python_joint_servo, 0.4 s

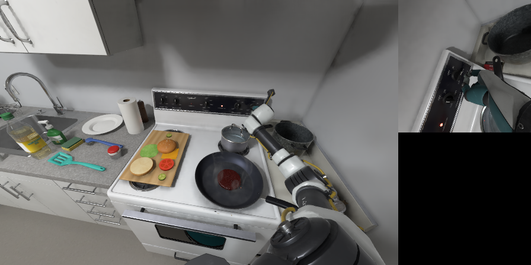R joints 17 56 79 15 -51 151, 538 -701 217, 96 -12 -24, -22 -84 -49, 0, tips 33 78 94, 28 110 121, 5 40 64, -10 37 59, -22 38 54. Torso joints 417. Base. Head -33 37. Camera 66 -54 619, 67 -43 -61, -54 -84 0
arm.servo_j([0.301, 0.986, 1.376, 0.266, -0.894, 2.637])
arm.gripper.move(0.000)
arm.move_thumb(0.033, 0.078, 0.094)
arm.move_index(0.028, 0.110, 0.121)
arm.move_middle(0.005, 0.040, 0.064)
arm.move_ring(-0.010, 0.037, 0.059)
arm.move_little(-0.022, 0.038, 0.054)
torso.move(0.417)
base.move(0.000, 0.000, 0.000)
head.move(-0.576, 0.646)

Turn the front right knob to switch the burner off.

arm.servo_j([0.483, 0.873, 1.166, 0.221, -0.823, 2.471])
arm.move_middle(0.005, 0.040, 0.063)
arm.move_little(-0.022, 0.037, 0.054)
